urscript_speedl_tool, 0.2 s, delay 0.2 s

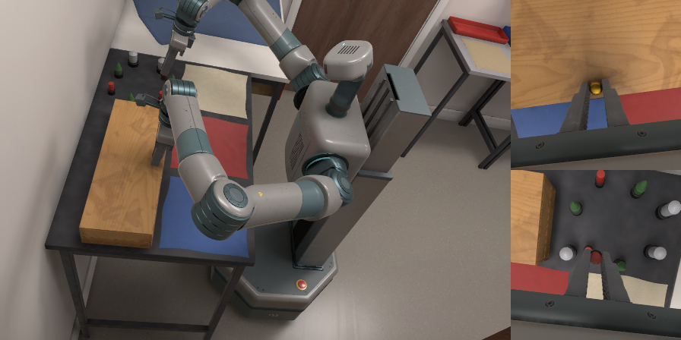R -94 917 1138, -25 97 -1, -2 0 100, 18. L -70 954 781, -17 99 0, -2 0 100, 22. Base. Camera 1054, 18 76 63, 97 -23 0

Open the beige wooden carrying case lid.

speedl(in_tool([0.000, 0.000, 0.000, 0.00, 0.00, 0.00]), a=5) # right
rq_move(226) # right
speedl(in_tool([0.030, 0.000, -0.038, 0.00, 0.00, 0.00]), a=5) # left
rq_move(224) # left
set_base([0.000, 0.000, 0.00])
